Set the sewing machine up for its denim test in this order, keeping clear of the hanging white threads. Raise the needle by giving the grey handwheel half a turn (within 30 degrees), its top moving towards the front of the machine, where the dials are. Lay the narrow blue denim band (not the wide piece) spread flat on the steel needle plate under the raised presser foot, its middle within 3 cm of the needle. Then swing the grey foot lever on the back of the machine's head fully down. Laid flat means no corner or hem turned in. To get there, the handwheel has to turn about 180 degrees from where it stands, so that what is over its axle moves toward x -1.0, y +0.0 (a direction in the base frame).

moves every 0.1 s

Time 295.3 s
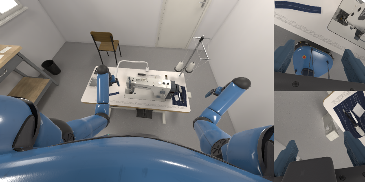C560 R649669326504600505418501557094e592637271 L449678363507599511597491520094e448646281

L500500500500500500460
R494501502501494500500 L498499501502499501460
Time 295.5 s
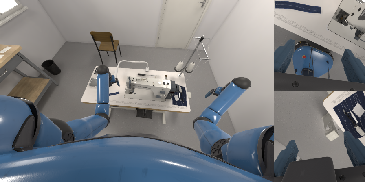C560 R648669326504600505417501556094e592637271 L449678363507599511597491520093e448646281

R486504505503485500500 L494499503506498502460
R477507509506475500500 L490498506510497503460
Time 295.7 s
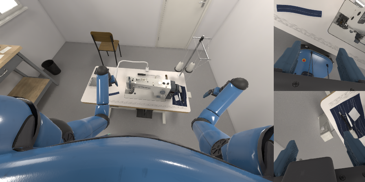C560 R644670328503600508410499543094e590639270 L447678364505598517597492522064e447646279

R469509513508466499500 L487498508513496504472
R465512516509461498500 L485497509515496504500
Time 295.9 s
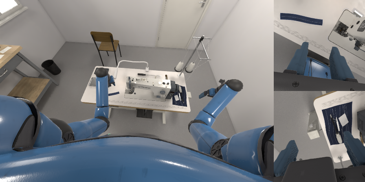C560 R637673331501599515401498516094e586641268 L445677366501596527597492524043e447648276

R466513519510460498500 L484497509516496505500
R468514521511460497500 L484496509516497506500
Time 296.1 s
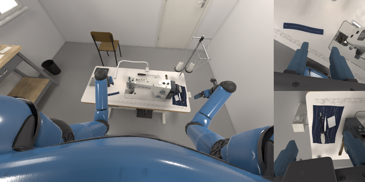C560 R630676336497597522401500485094e582643266 L441676368496592539596493526043e448649272

R469515523513461496500 L485496509516497506500
R471516525514462495500 L485496510516497506500
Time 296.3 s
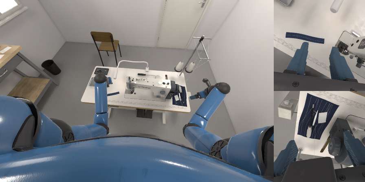C560 R623679341492595530410507457094e579645264 L438676370491587549596494527043e448650267

R473516526514462494500 L485496509516498506500
R475517528515462492500 L485495509516498506500
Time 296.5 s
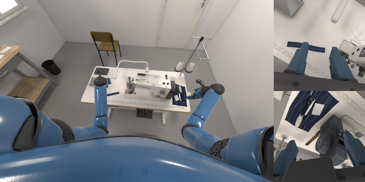C560 R617683347487592537426517434094e577646263 L434675372487580559596495528043e448651263

R476519531517463491500 L484495509515498507500
R478520534518464490500 L484495508515499507500
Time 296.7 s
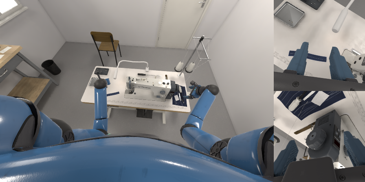C560 R612687354482588545449531420094e576646264 L431673375482572567596497529043e448651259

R481521537519466488500 L485495508516500507500
R486519534517471488500 L487496507514500506500
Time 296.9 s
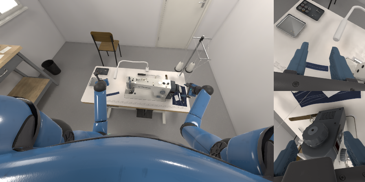C560 R608692362478583552474546415094e576645265 L428673376479562575596498528043e448652255

R490515527514478491500 L491496505510500505500
R495509517509487494500 L494497503506500503500
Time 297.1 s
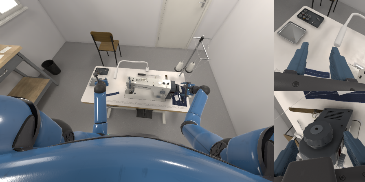C560 R606695367475579556489555417094e576644268 L426672377477557579596500528043e448652253

hold
hold
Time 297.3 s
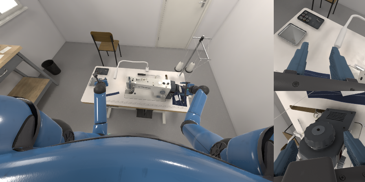C560 R606695368475579556491556418094e576644268 L425672377477556580596500528043e448652252

R500500499500500500500
hold
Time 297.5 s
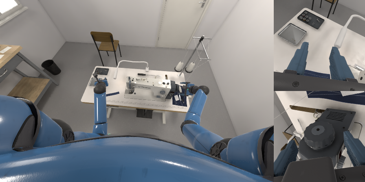C560 R606696368475579556491556418094e577644268 L425672377477556580596500528043e448652252

R500499500
L500501500
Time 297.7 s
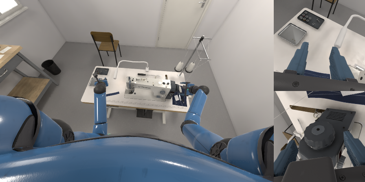C560 R606695368475579556491556418094e577644268 L425672377477556580596500528043e448652252

L500502500
Re500505500 L500504500e500506500
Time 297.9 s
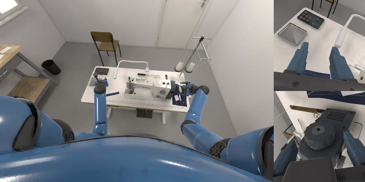C560 R606695368475579556491556418094e576644268 L425672377477556580596500528043e448652252

Re500509500 L500506500e500509500
Re500510500 L500508500e500510500
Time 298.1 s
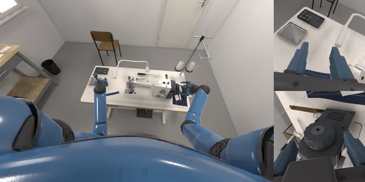C560 R606694368475579556491556418094e576644268 L425672377477556580596500528043e448652252

Re500510500 L500509500e500510500
Re500512500 L500512500e500512500
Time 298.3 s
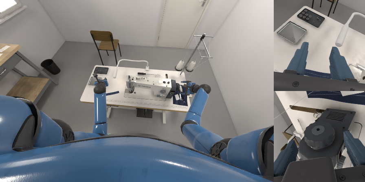C560 R606691368475579556491556418094e576644268 L425672377477556580596500528043e448652252

R500499500e500514500 L500513500e500514500
Re501515501 L500514500e500515500
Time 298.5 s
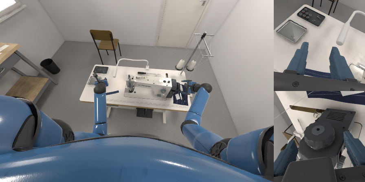C560 R606688368475579556491556418094e576644268 L425672377477556580596500528043e448652252

Re501516501 L500515500e500516499
Re501517502 L500517500e500518499
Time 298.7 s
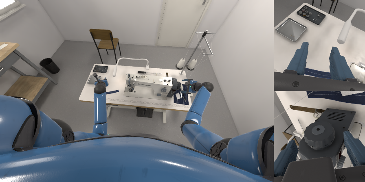C560 R606684368475579556491556418094e577643268 L425672378477556580596500528043e448651252

Re502518502 L500519500e500519499
Re502518503 L500519500e500520499
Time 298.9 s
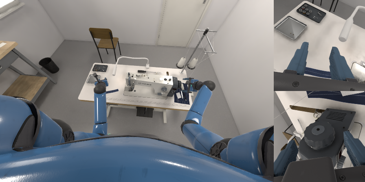C560 R606679368475579556491556418094e577643269 L425672378477556580596500528043e448651252

Re502518503 L500520500e500520499
Re502518503 L500521500e500520499
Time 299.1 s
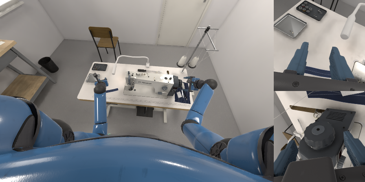C560 R606675368475579556491556418094e577642269 L425672378477556580596500528043e448651252

Re503518504 L500521499e500520499
R500499500e503518504 L500522499e500520499
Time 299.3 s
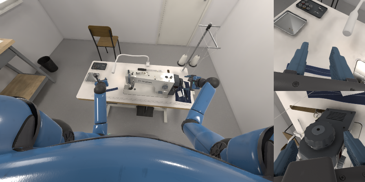C560 R606670368475579556491556418094e578642270 L426672377477556580596500528043e448651252

Re503517504 L500522500e500520499
Re503517505 L500522500e500520499
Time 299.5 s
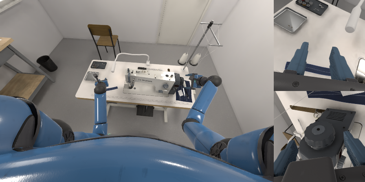C560 R606667368475579556491556418094e578643271 L426673377477556580596500528043e448652252

Re503517505 L500521500e500520499
Re504517505 L500520500e500520500
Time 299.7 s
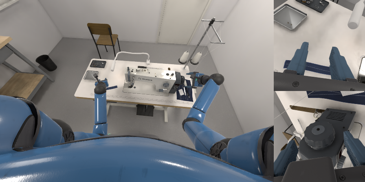C560 R606662368475579556491556418094e579641272 L426674377477556580596500528043e448651252

Re504517506 L500519500e500520500
Re504517506 L500519500e500521500
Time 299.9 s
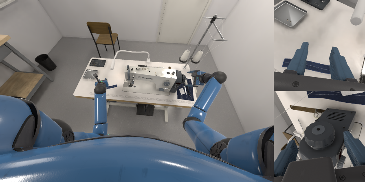C560 R606657368475579556491556418094e580640273 L426673377477556580596500528043e448651252

Re504517506 L500520500e500521499
Re504516507 L500520500e500520500
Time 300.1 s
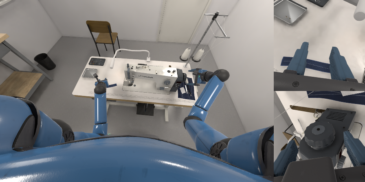C560 R606652368475579556491556418094e580639274 L426673378477556580596500528043e448651252

R500500500e504515507 L500519500e500520500
Re505515507 L500517500e500520500
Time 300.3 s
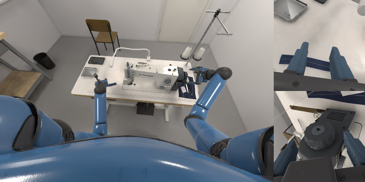C560 R606648368475579556491556418094e581638276 L426673378477556580596500528043e448651252

Re505515507 L500516500e500520500
Re505515507 L500515499e500520500
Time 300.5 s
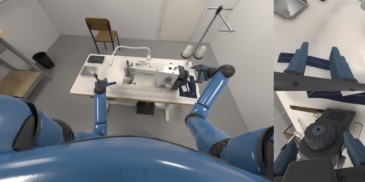C560 R606644368475579556491556418094e582637277 L426672378477556580596500528043e448651252

R500500500e504512506 L500513499e500517500
Re503509505 L500512500e500513500
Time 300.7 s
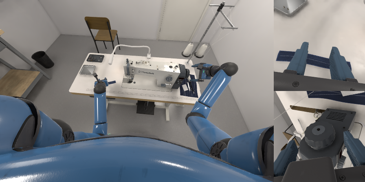C560 R606640368475579556491556418094e583637279 L426671377477556580596500528043e448651252

Re502507504 L500511500e500510500
Re502506503 L500509500e500509500
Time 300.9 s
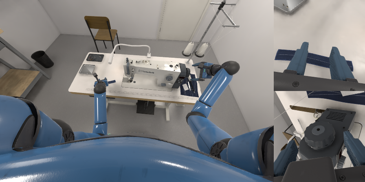C560 R606638368475579556491556418094e584636279 L426672377477556580596500528043e448651252

R500500500 L500507500e500507499
L500505500e500505499
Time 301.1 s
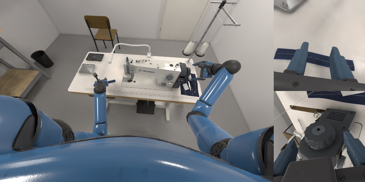C560 R606637368475579556491556418094e584636280 L426672378477556580596500528043e448652252

R500501500 L500504500e500503499
hold
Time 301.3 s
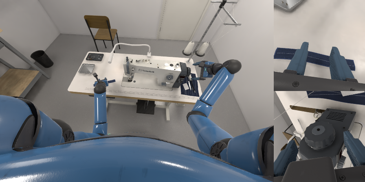C560 R606636368475579556491556418094e585636280 L426672378477556580596500528043e448652252

hold
hold
R495507505499500500500
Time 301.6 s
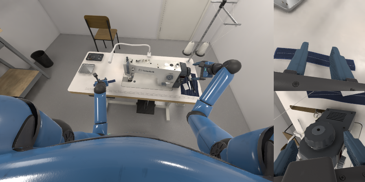C560 R606636368475579556491556418094e585636280 L426672378477556580596500528043e448652252

R491515511498500501500
R490521516497500501500
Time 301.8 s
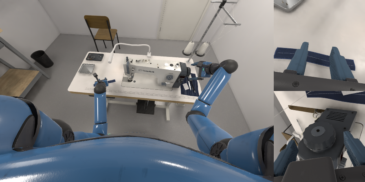C560 R604640370474580555491555417094e583636281 L426672378477556580596500528043e448652252

R492522517496500500500
R493519513496500500500
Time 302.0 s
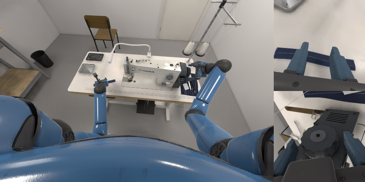C560 R603643373474581553491553416094e582635283 L426672378477556579596500528043e448652252

R496514508
R498507504499500500500
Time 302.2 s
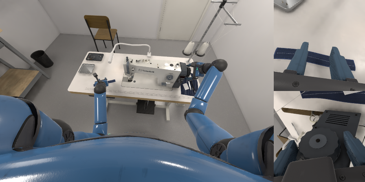C560 R601648376474582551491550414094e582635283 L426672377477556579596500528043e448652252

hold
hold
